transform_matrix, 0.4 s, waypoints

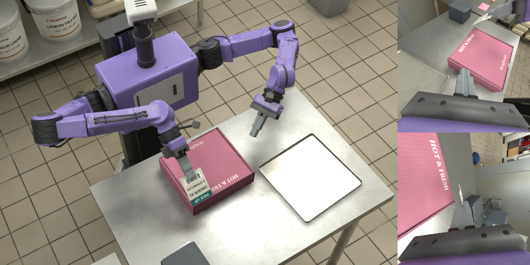R 503 -88 1058, 79 2 -61, 61 1 80, 0. L 468 178 1044, 31 -70 -64, -91 -41 0, 0. Base. Camera 1240 -462 2440, -51 28 -81, 51 86 -2
right matrix: -0.027 0.606 0.795 0.503 1.000 0.014 0.023 -0.088 0.002 0.795 -0.606 1.058; gripper: 0.000
left matrix: 0.263 -0.912 0.315 0.468 -0.585 -0.410 -0.700 0.178 0.767 0.000 -0.641 1.044; gripper: 0.000
base: 0.000 0.000 0.000

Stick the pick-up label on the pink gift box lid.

right matrix: -0.030 0.609 0.793 0.423 1.000 0.016 0.025 0.003 0.003 0.793 -0.609 1.054
left matrix: 0.262 -0.912 0.315 0.468 -0.584 -0.410 -0.700 0.178 0.768 -0.001 -0.641 1.044
